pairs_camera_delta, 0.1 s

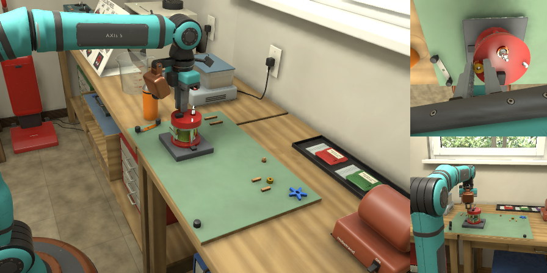R -72 -92 1082, -5 85 52, 63 43 -64, 17. Camera 621, 6 -85 -52

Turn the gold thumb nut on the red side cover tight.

position x=+0 y=+0 z=+0 rotation rx=+0.0 ry=+0.1 rz=+0.2 grip=-17
